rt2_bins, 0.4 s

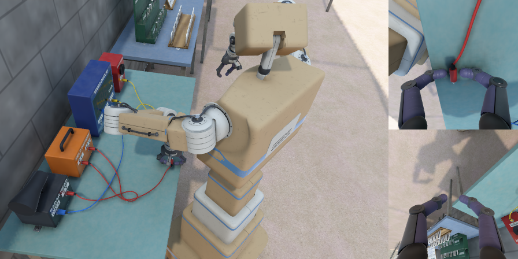R 376 -321 202, 23 -8 -97, 32 95 0, 23, tips 0 -20 146, 0 19 147. L 243 167 -1, 6 -9 -99, 78 63 -1, 23, tips 0 20 130, 0 -19 130. Base. Camera -320 732 1037, 44 -55 -71, -72 -69 8

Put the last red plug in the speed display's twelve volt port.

0 128 128 128 128 128 128 209 128 128 128 128 128 128 128 128 126 128 128 128 232 128 124 128 128 133 128 128 128 128
